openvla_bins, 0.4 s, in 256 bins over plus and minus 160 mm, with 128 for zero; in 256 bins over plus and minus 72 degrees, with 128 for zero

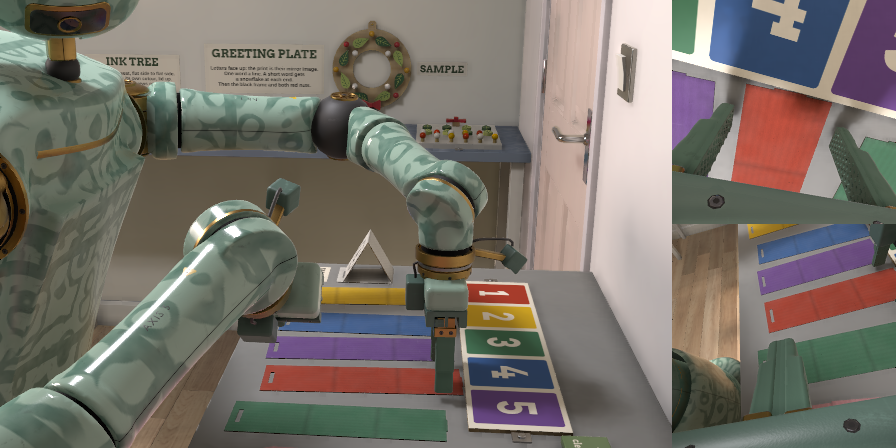R -62 93 939, 7 32 95, 100 4 -9, 0. L 128 172 1114, 0 96 28, -5 28 -96, 79. Base. Camera 1200, 0 -96 -29

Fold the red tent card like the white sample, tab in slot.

128 128 128 128 128 128 0 127 135 130 128 128 128 183 128 128 128
